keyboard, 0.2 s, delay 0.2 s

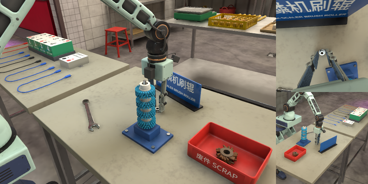R 49 440 674, 0 100 -1, 72 0 -69, 30. Base. Camera 468, -3 49 87, 100 6 0

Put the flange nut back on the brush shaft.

> x30
